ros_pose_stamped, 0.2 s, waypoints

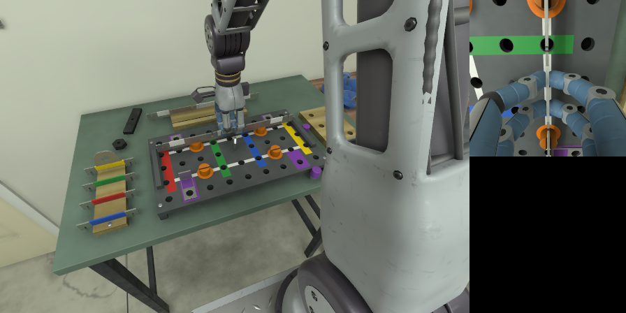R 765 9 47, 0 0 -100, 100 0 0, 0, tips 18 -6 145, 18 6 145, -18 6 145, -18 -6 145. Camera 300 163 461, 64 -23 -73, -34 -94 0
pose: {position: {x: 0.7652, y: 0.0091, z: 0.0469}, orientation: {x: 0.707, y: 0.707, z: 0.000, w: 0.001}}
gripper: {position: 0.0000}
thumb: {thumb_x: 0.0185, thumb_y: -0.0059, thumb_z: 0.1452}
index: {index_x: 0.0184, index_y: 0.0061, index_z: 0.1455}
middle: {middle_x: -0.0184, middle_y: 0.0057, middle_z: 0.1454}
ring: {ring_x: -0.0184, ring_y: -0.0063, ring_z: 0.1451}

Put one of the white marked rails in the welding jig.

pose: {position: {x: 0.7652, y: 0.0091, z: 0.0391}, orientation: {x: 0.707, y: 0.707, z: 0.000, w: 0.001}}
gripper: {position: 0.0002}
thumb: {thumb_x: 0.0184, thumb_y: 0.0222, thumb_z: 0.1260}
index: {index_x: 0.0184, index_y: -0.0347, index_z: 0.1139}
middle: {middle_x: -0.0184, middle_y: -0.0340, middle_z: 0.1138}
ring: {ring_x: -0.0184, ring_y: 0.0339, ring_z: 0.1146}
